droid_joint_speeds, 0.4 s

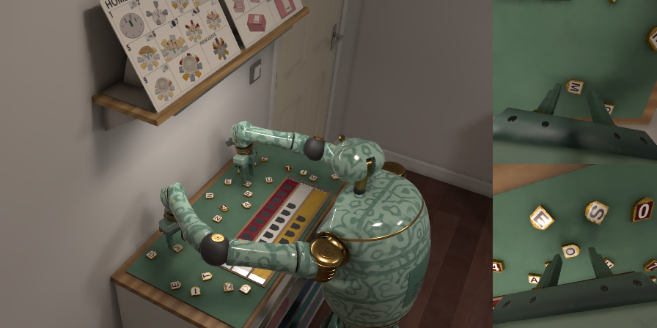R joints 99 9 -69 45 128 -137 -99, 644 -135 48, -15 -2 -99, 9 -100 1, 51. L joints 114 41 -103 71 133 -105 55, 624 313 49, -1 0 -100, 12 99 0, 51. Torso joints 207. Base. Camera -316 1269 1407, 45 -65 -61, -81 -59 3

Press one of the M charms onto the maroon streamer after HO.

[0.00, 0.00, 0.00, -0.01, 0.00, 0.00, 0.00, 0.54, -0.06, 0.01, 0.01, 0.03, -0.07, 0.09, 0.01, 0.54, 0.000, 0.000, 0.000, 0.000]
